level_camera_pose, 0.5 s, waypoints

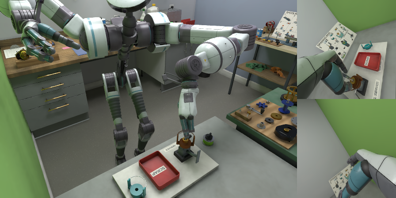R -263 218 623, 89 38 -26, -20 -19 -96, 119, tips 21 -14 152, 30 130 154, 6 130 155. L 152 568 648, 11 99 -2, 8 1 100, 20, tips 21 -30 153, 22 -87 155, 9 -54 93. Base. Camera 735, 0 54 84, 100 0 0
R434554406589538474480481404119t500500500i500500500m500500500 L538642412511599498508501600020t500500500i500500500m500500500 B500500500

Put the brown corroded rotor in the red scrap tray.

L538642413511598484572503569051t500522500i499479500
